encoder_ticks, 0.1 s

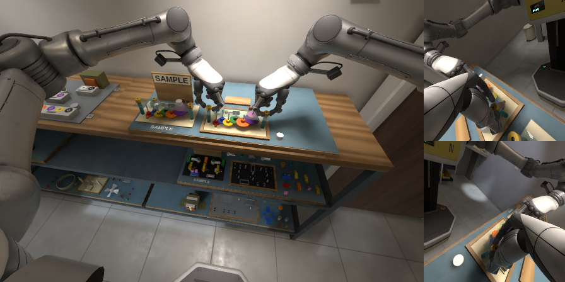R joints 81 53 -62 100 121 -73 -47, 597 -89 945, 0 -1 -100, -32 95 -1, 4, tips 17 35 122, 19 64 123, 7 47 75, -10 44 67. L joints 81 55 -62 100 122 -73 -49, 599 100 947, 0 1 -100, 33 95 1, 10, tips 17 -33 122, 18 -71 123, 7 -48 68, -11 -46 60. Torso joints 600. Base. Camera 135 13 1298, 67 11 -74, 16 -99 0
2970,2656,1343,3188,3422,1221,1512,4,17,35,122,19,64,123,7,47,75,-10,44,67,2974,2671,1338,3185,3435,1216,1492,10,17,-33,122,18,-71,123,7,-48,68,-11,-46,60,600,0,0,2048

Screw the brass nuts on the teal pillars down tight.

2986,2739,1273,3338,3243,1416,1901,0,18,44,119,20,58,120,7,47,72,-10,44,64,3001,2760,1252,3334,3277,1429,1866,12,17,-30,122,18,-70,123,7,-47,72,-11,-45,63,598,0,0,2048
